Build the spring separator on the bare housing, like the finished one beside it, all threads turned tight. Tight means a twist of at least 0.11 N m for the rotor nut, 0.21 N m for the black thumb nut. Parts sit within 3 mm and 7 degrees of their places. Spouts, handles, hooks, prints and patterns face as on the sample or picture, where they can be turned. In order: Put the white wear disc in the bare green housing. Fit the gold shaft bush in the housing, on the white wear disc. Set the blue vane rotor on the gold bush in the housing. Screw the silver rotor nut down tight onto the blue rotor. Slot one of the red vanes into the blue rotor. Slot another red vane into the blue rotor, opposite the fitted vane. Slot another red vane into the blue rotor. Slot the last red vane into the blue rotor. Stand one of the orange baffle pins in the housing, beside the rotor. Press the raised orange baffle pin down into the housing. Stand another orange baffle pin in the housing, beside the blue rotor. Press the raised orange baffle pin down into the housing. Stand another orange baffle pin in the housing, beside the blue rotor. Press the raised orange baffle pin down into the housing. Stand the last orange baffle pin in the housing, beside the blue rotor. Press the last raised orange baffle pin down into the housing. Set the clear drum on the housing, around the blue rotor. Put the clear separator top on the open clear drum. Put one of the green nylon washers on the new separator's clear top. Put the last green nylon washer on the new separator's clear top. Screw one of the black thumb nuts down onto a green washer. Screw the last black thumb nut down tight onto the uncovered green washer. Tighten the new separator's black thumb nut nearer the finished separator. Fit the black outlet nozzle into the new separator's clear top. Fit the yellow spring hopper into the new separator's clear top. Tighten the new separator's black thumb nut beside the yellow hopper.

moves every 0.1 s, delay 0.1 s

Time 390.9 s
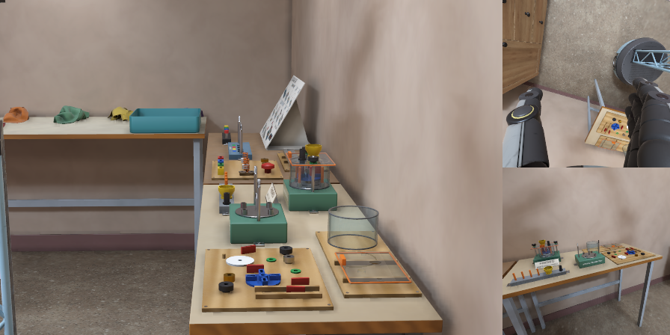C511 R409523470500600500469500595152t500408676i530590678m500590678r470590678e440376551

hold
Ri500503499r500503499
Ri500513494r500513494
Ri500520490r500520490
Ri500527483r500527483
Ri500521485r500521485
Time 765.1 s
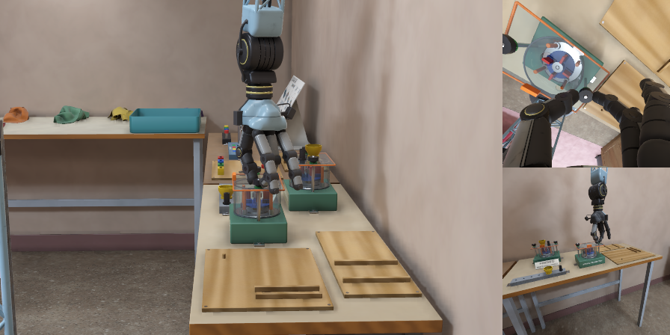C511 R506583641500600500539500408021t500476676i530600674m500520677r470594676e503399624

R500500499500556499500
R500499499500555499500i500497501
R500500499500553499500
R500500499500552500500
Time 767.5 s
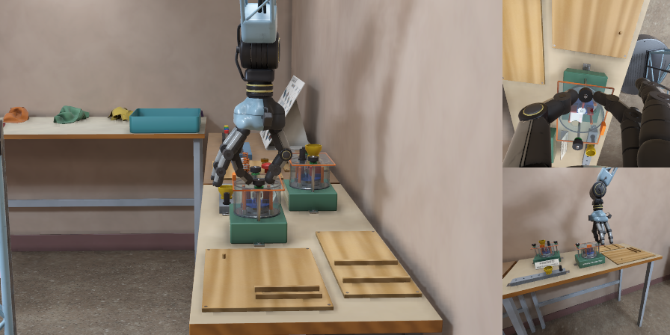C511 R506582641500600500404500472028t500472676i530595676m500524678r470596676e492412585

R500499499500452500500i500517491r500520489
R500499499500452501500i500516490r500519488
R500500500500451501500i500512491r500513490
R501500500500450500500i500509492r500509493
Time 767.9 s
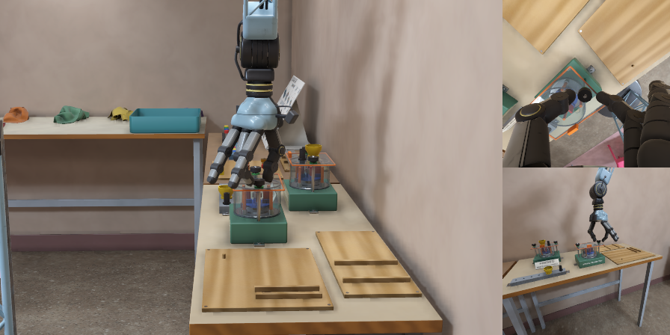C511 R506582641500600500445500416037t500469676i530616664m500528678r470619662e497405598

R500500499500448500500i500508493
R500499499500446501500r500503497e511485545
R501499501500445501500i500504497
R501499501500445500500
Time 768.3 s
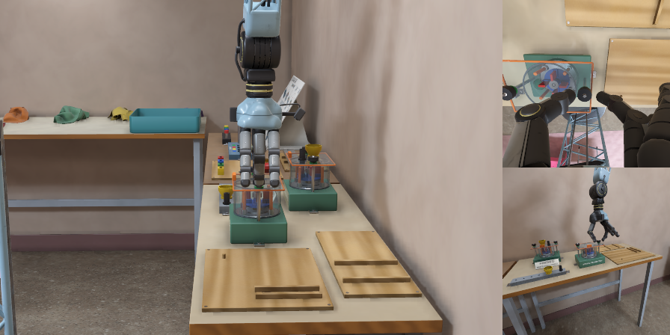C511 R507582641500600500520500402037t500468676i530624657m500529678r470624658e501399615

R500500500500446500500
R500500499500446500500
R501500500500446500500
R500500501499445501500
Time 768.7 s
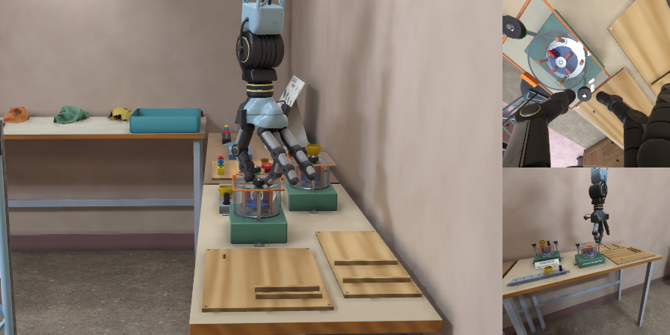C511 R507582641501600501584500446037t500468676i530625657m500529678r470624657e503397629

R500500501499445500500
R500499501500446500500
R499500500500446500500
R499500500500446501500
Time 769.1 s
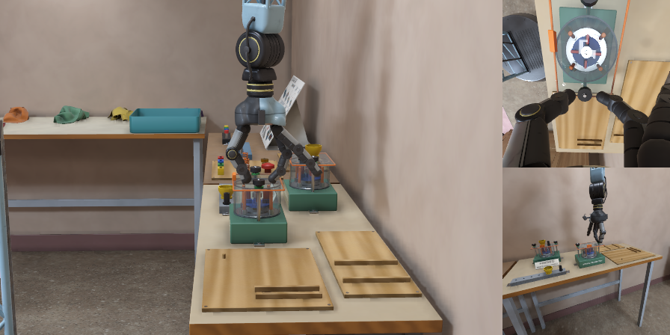C511 R507582641501600500597499523037t500468676i530625657m500529678r470624657e504396637

R499501502500446501500
R500501501500446500500
R499501500500446500500
R499501500500449500500
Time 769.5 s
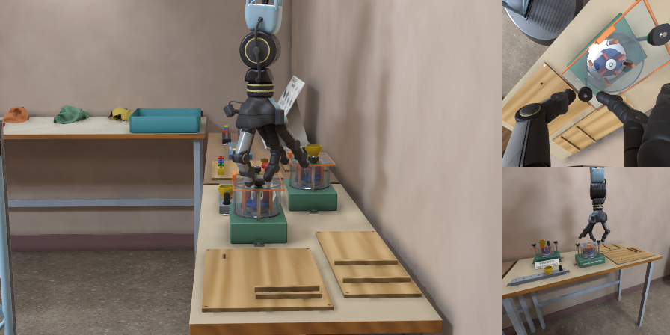C511 R506582642500600501552500585037t500468676i530625657m500529678r470624657e504396641

R500501501500459500500
R500501500500472500500
R500501499500487500500
R500500500500496500500
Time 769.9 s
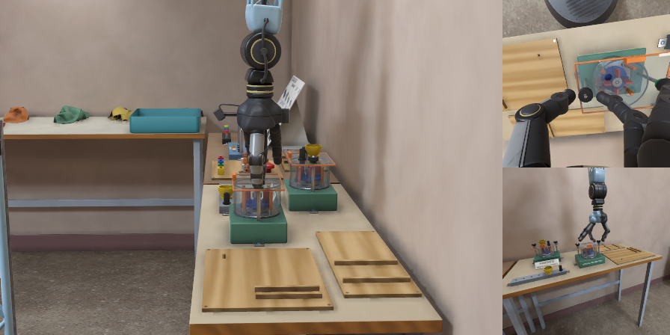C511 R506583641500600500510500599037t500468676i530625657m500529678r470624657e505397643

hold
hold
R500500500500501500500t500503500m500499501
Rt500505500m500496501
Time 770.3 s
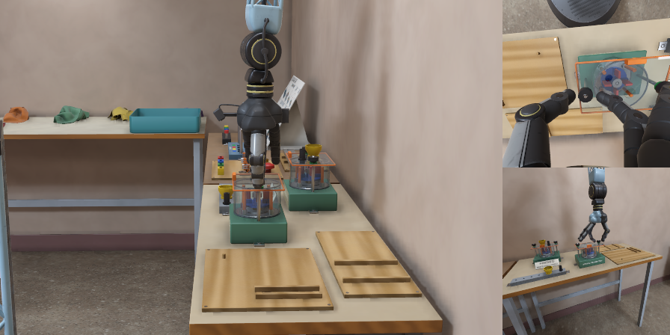C511 R506582642500600500510500599036t500469676i530625657m500529678r470624657e505397643

R500501500500501500500t500505500
R500501500500502500500t500505500m500494500
R500500500500502500500t500505500m500494500
R500500500500504500500t500502499m500496498r500499501
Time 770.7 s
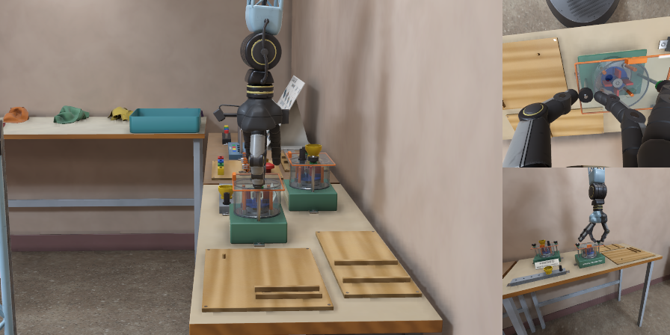C511 R506583642500600500512500599026t500474676i530625657m500523679r470624657e505397643

R500500501500509500500t500505498i500497503m500492497r500496503
R500500501500515500500t500509496i500493506m500486494r500493506
R500500500500527500500t500511496i500491508m500484494r500492506
R500500500500538500500t500512496i500492506r500492506
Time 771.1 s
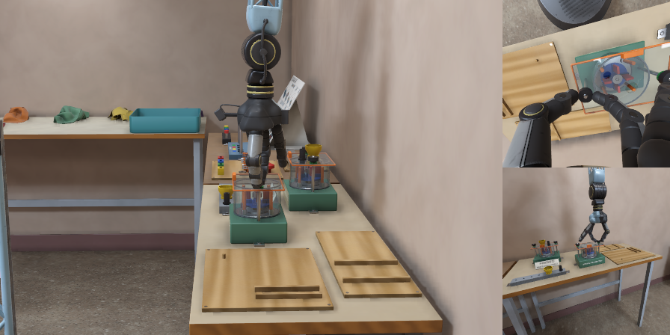C511 R506583642500600500535500594022t500475675i530619662m500520677r470618662e505397642

R500500500500548500500i500492506r500492506
R500499500500553500500i500493505r500492505
R501499500500556499500r500492505
R501499500500556499500r500492505e499500487
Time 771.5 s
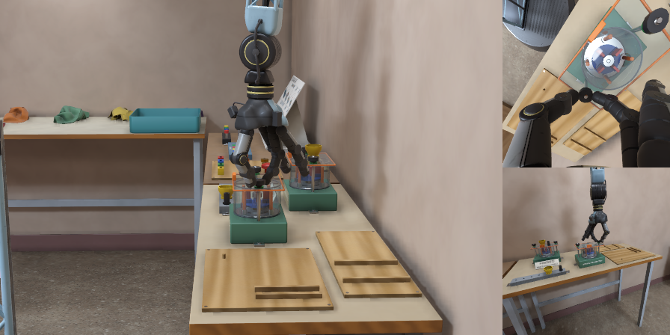C511 R507583641500600500589500546022t500475675i530607671m500520677r470608669e504397639

R501499499500556500500i500501499r500493504
R501500499500556500500r500492504e499500485
R501499500500556500500r500493504
R501499499500556500500
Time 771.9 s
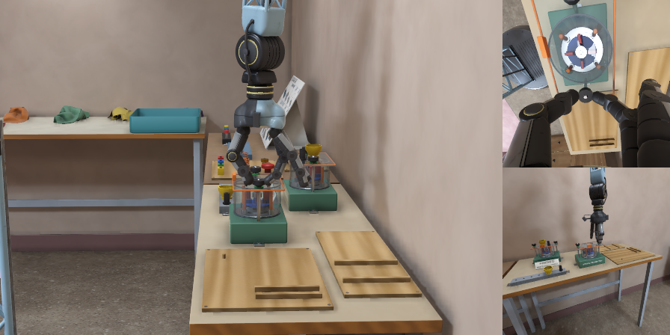C511 R506583641500600500594500466022t500475675i530603673m500520677r470599674e504398633

R501499499500556499500r500495503e497502475
R501499499499556499500e496503467
R500499499500556500500
R500500499500556500500
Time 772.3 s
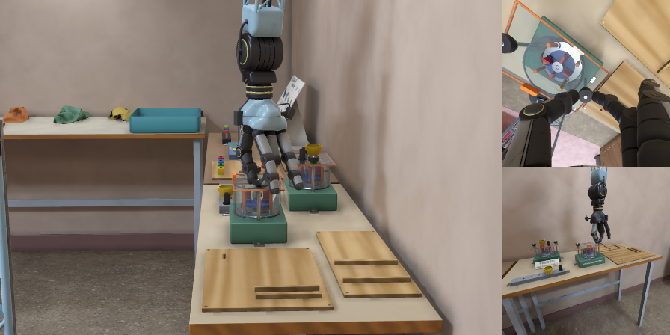C511 R506583641500600500540500408022t500475675i530603674m500520677r470595676e503399622

R500500499500555499500
R500499499500554499500
R500499499500552499500e486517450
R500500500500551500500
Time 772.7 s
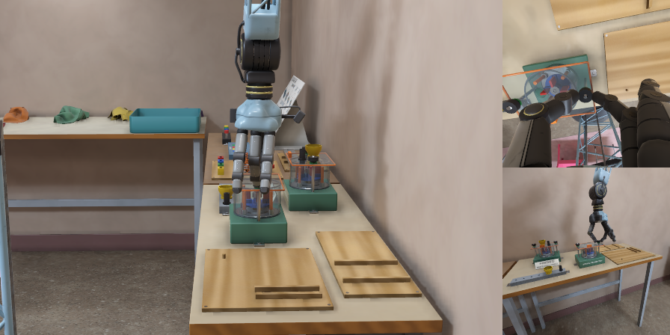C511 R506583641500600500463500407021t500475675i530603674m500520677r470595677e498405602

R500499500500550499500e486518460
R500499500500550499500
R500500500500549499500
R500500500500548500500e486518468
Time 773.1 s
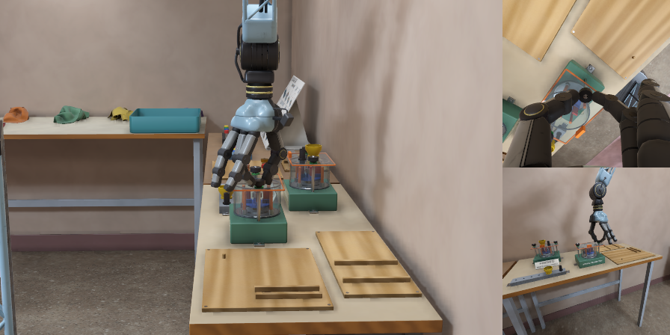C511 R506583641500600500411500455021t500476675i530603674m500520677r470594677e493412587

R500499500500547500500
R500500501500547499500
R500500501500546499500
R500499501500535500500e489514481
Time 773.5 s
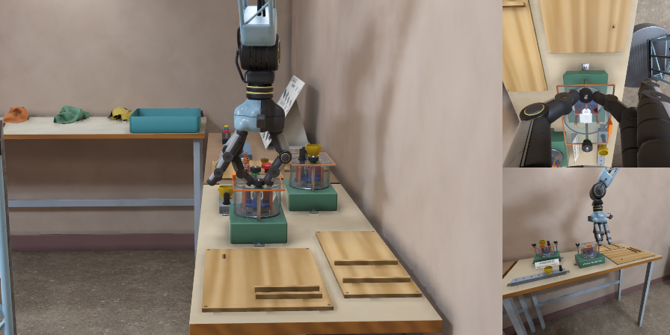C511 R506583642500600500402500521021t500476675i530603674m500520677r470594677e487420576

R500499500500517500500
hold
hold
Rm500486495
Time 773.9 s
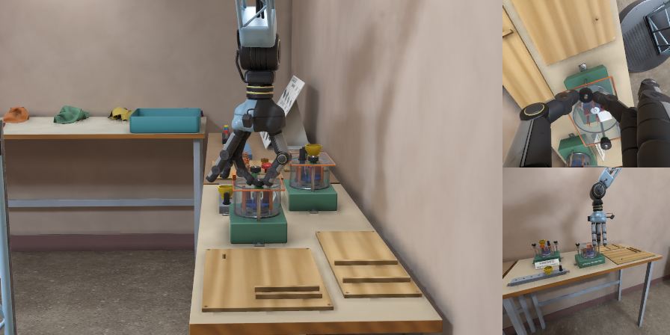C511 R506583641500600500407500536021t500476675i530603674m500520677r470594677e486422573

R500499500500499500500t500505498i500503499m500493498
R500498500500497500500t500499500i500501500m500499500
R500498500500493500500m500501500
R500498500500488500500t500499500i500499501
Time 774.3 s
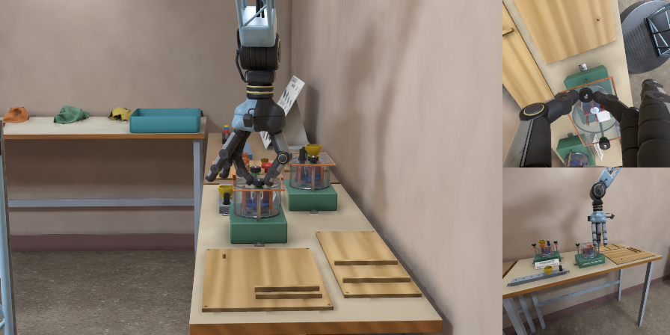C511 R506582641500600500405500531024t500475675i530604673m500522678r470594677e486421574

R499498500500478500500t500499500m500500499
R499498500500468500500t500498500i500503498m500501499r500504498
R500498500500459500500t500495500i500506497m500505500r500507497e510483520
R500498500500455501500t500495500i500512492m500506500r500517491
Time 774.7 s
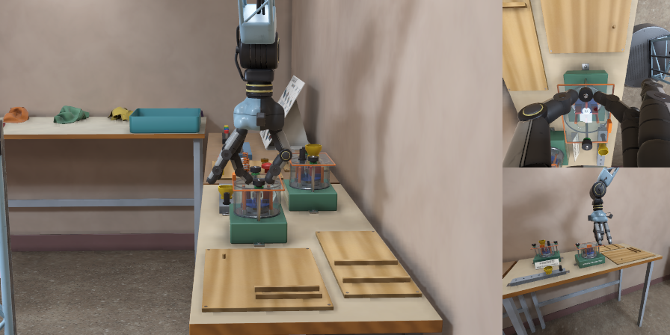C511 R506582641500600500401500489029t500472676i530606672m500524677r470598675e489415580

R500499499500454501500t500497500r500518489
R500499500500453500500i500513490m500502500r500515490
R500500500500452500500r500512491e511484527
R500500500500451501500i500509493r500510492
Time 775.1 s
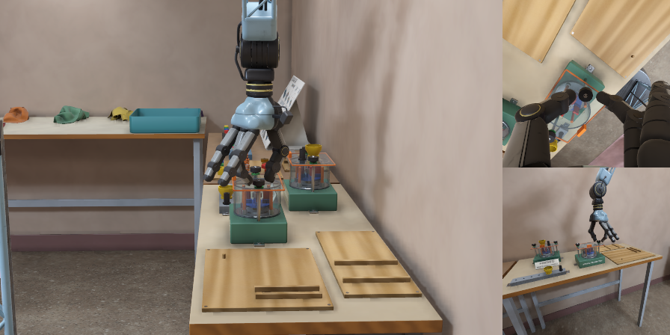C511 R506582641500600500430500428036t500469676i530619662m500529678r470618663e494408592

R501500499500452501500
R501500500500452500500
R500501500500452500500e510487535
R500501499500453501500i500502498r500501499
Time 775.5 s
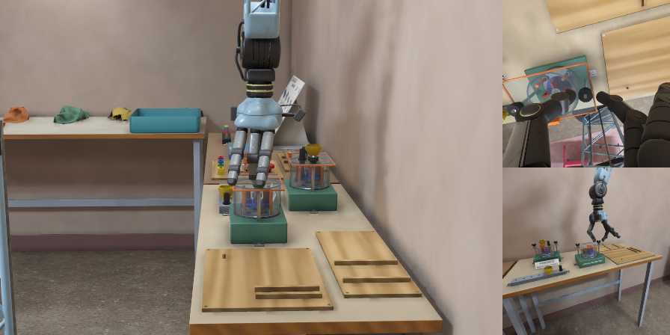C511 R507582641501600500493500400036t500469676i530623659m500529678r470624658e499402606

R500501500500460501500
R501500501500469500500i500502498
R499500500500483500500i500503497
R500500498500494500500
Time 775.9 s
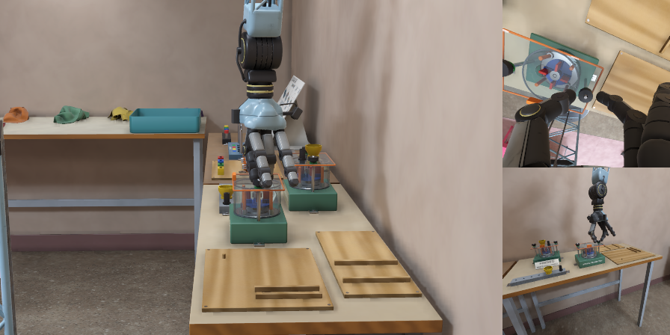C511 R507582641500600500538500407036t500469676i530622659m500529678r470624657e502399618

R500500499
Ri500504496
hold
hold
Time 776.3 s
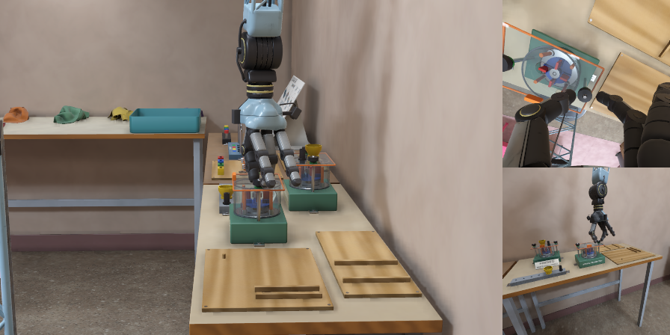C511 R507582641500600500538500408036t500469676i530622659m500529678r470625657e502399618

R499500501t500503500i500503498m500498500
R499501502t500504500m500496500
R499501501500501500500t500504500
Rt500504500m500496500
R500500500500502500500t500504500m500496500
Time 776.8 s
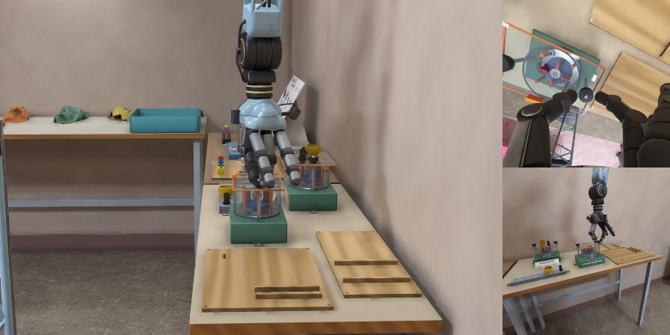C511 R506583641500600500538500407029t500473676i530624657m500525678r470625657e502400618

R500500500500504500500t500504500
R500500500500509500500t500501500m500499500
R500500500500515500500t500504499i500497503m500494498r500498502
R499501500500527500500t500508497i500493506m500488496r500494505e494508471
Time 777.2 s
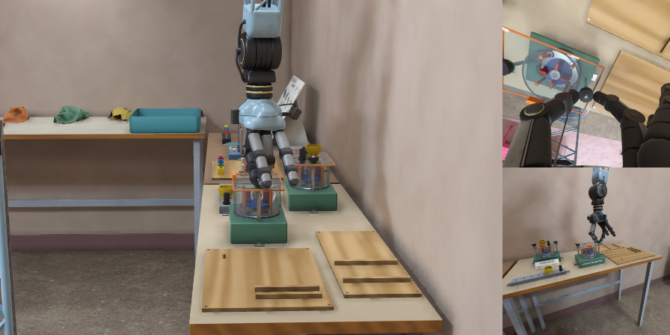C511 R506583642500600500529500404024t500475676i530625657m500523678r470625657e501400615

R499501500500538500500t500510496i500493506m500485494r500493506
R499500500500546500500i500492506r500492506
R499500500500549500500t500510497i500492506m500485495r500492506
R499500500499549499500i500492506r500492506e487518459
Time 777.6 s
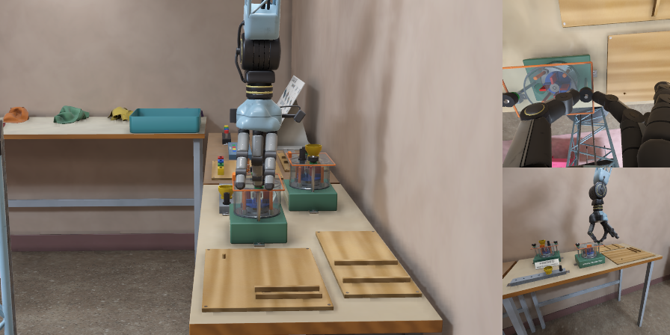C511 R506583642500600500473500404021t500477675i530616664m500521677r470616664e497406599

R499500500499548499500i500492505r500492505
R499500501500548499500i500492505r500492505
R499500501500548500500i500492505r500492505e486519467
R499500501500548500500i500492505r500492505
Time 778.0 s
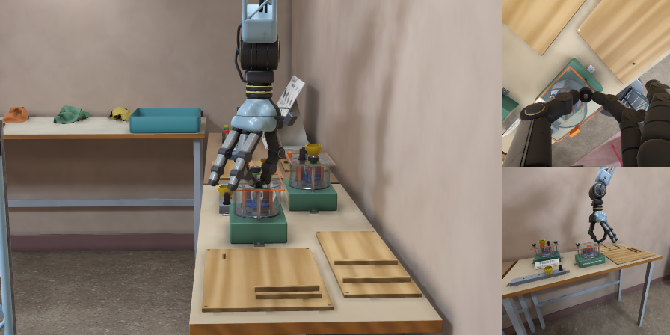C511 R506583642500600499417500444020t500476675i530606671m500520677r470606671e492413585

R499500501500547499500
R499500501500546499500
R499500501500546500500e486520475
R499500501500538500500
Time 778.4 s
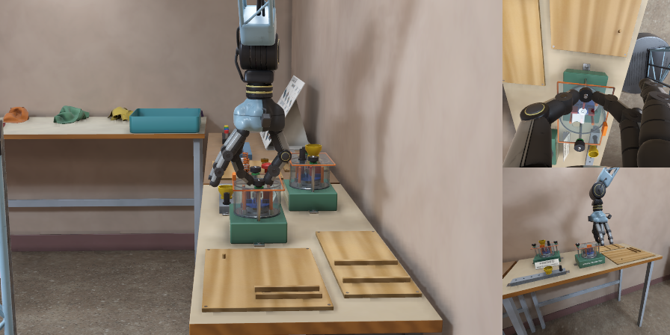C511 R506583642500600499400500508020t500476675i530599675m500520677r470600675e486421574

R499500501500520500500
hold
hold
R499500501
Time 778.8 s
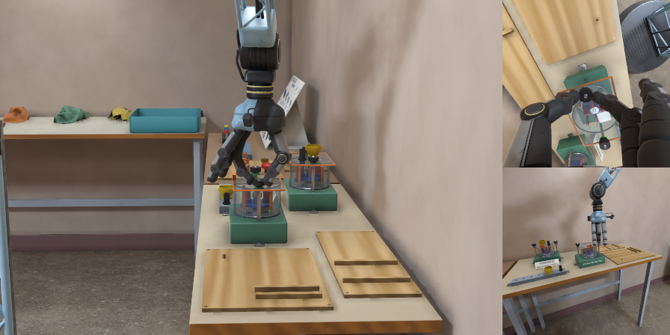C511 R506583642499600499406500534020t500476676i530599675m500520677r470600675e485424572

Rt500506498m500492498
R500499500500498500500t500501500m500499500
R500499499500496500500t500499500m500501500
R500499499500492500500
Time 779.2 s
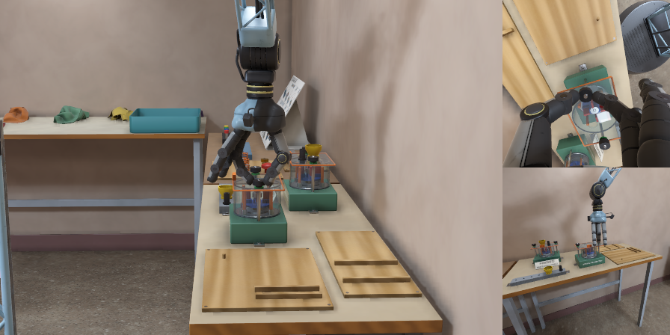C511 R506582642499600500406500533022t500475676i530599675m500521678r470600675e485423572

R500499500500484500500t500499499m500500499
R500498500500473500500t500499500m500501500
R500498500501463500500t500495500m500504500e509485517
R500499499501456500500t500495500i500512492m500507500r500512492
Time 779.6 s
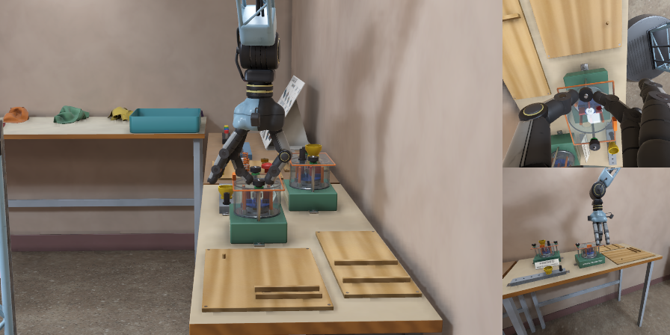C511 R506582641500600499400500504025t500474676i530599675m500523677r470599675e488418577

R499499499500454500500i500519488r500518488
R500499500500453501500i500519487r500519487e512482525
R500499500500453501500i500513490r500514490
R500500499500452500500r500508493
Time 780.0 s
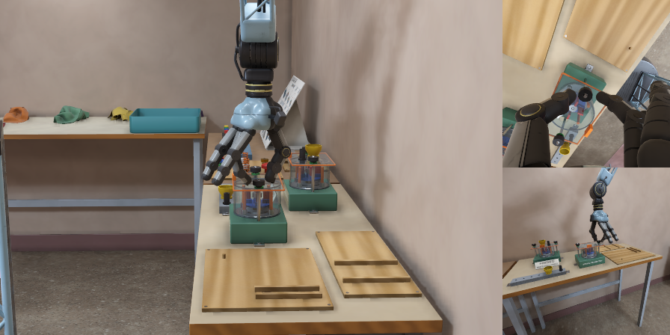C511 R506582641500600500419500442036t500469676i530618663m500529677r470618663e492411587

R500500499500451500500i500505496
R500500500500450501500m500500501r500503497
R501499500500449501500i500505496r500503497e512483539
R501499500500448500500r500503497
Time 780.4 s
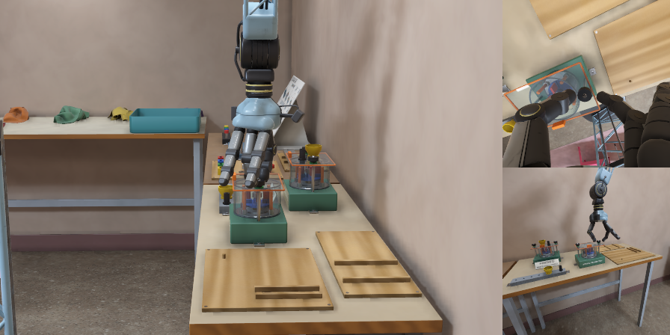C511 R506582641500600500477500403037t500469676i530622659m500529678r470620661e498404602

R501499499500447500500r500503497
R500500500500447500500i500502498r500503497
R501500501500446501500r500503497
R500501501500446501500r500503497
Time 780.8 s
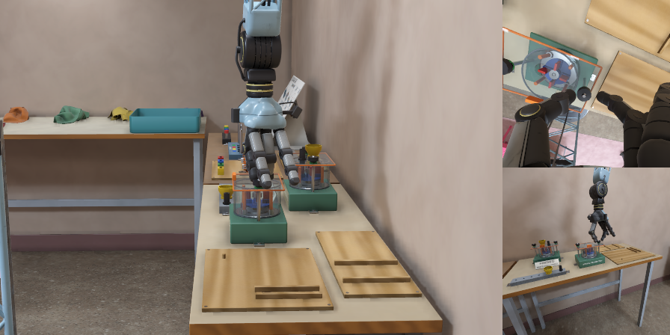C511 R507582641501600500552500414037t500469676i530623659m500529678r470618663e502398620

R501501500499446500500r500504497
R500501500499452500500
R500501500500463500500
R500501501500477500500r500505496
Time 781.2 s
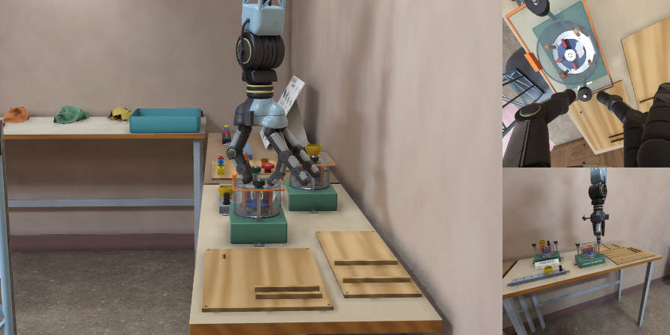C511 R507582641500600500596500471037t500469676i530623659m500529678r470619662e504397632

R499501500500490500500r500505496
hold
R500500500r500502498
Rr500502498
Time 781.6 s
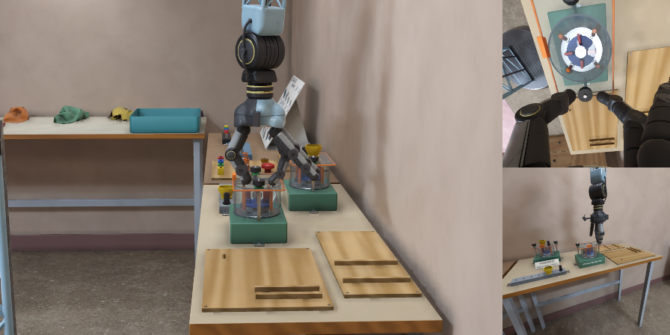C511 R507583641500600500599500485037t500469676i530623659m500529678r470622659e504397632

Rt500503501i500502498m500496500r500502498
R499500500t500504501m500494500
R499500500500501500500t500505500
Rt500506500m500494500
R500501500500501500500t500506500m500494500
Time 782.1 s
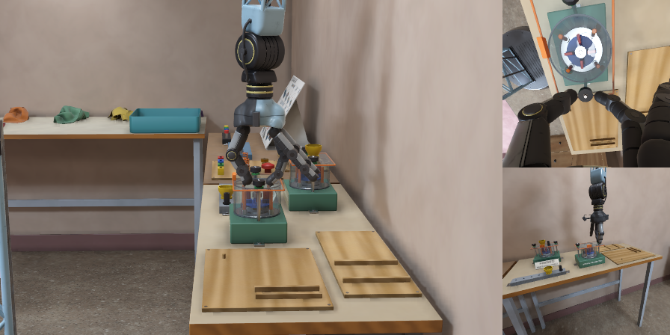C511 R506583641500600500599500484027t500473676i530622659m500524678r470622660e504397632

R500501500500501500500t500501500m500494500
R500501500500502500500t500505499m500494498
R500501500500503500500t500513495i500499500m500481492r500499500
R500501500500508500500t500522491i500496504m500469485r500496503
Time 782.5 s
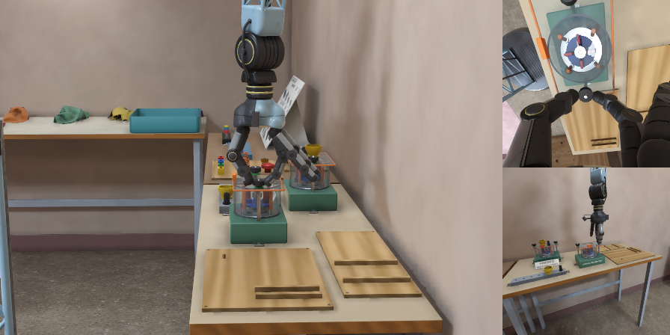C511 R506583641500600500598500482022t500475676i530622660m500520678r470622660e504398632

R500501500500514500500t500524489i500493506m500466482r500493505
R500500500500522500500t500524490i500493505m500465483r500494504e499502490
R500500500500531500500i500493505r500497502
R500500500500537500500i500493505r500499500
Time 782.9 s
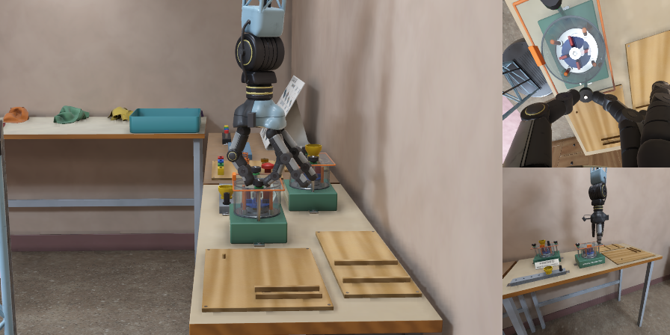C511 R506583641500600500591500459019t500477675i530613667m500519678r470608670e503398628

R500500499500540500500i500493505e497504475
R500500499500541500500
R500500499500541500500i500499500r500504497
R500500499500540500500e492510460
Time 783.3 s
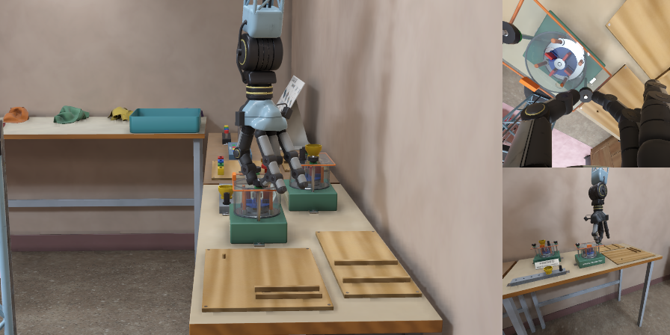C511 R506583641500600500554500416019t500477675i530606671m500519678r470603673e502400618

R500500500500540499500
R500500499500536499500
R500500499500530500500
R500501499500521500500
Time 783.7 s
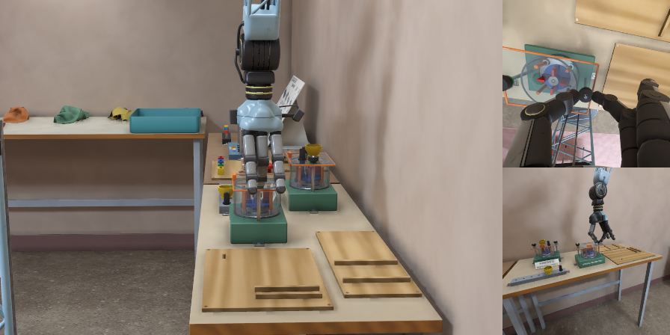C511 R506583641500600500504500400020t500476676i530602674m500519678r470602674e498404603

R501501499500511500500
R500500499
hold
hold
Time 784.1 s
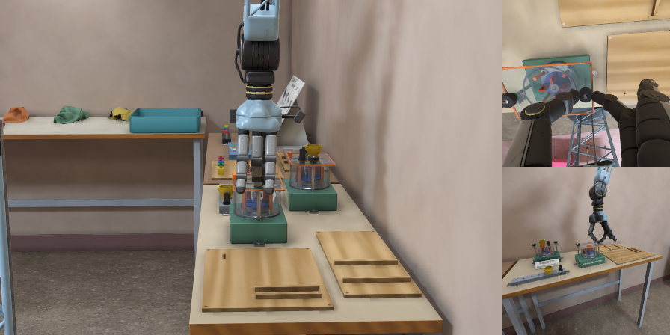C511 R506583641500600500491500400020t500476676i530602674m500520678r470602674e498405601

R500500500500515500500
R500500500500528500500
R500500500500523500500
hold
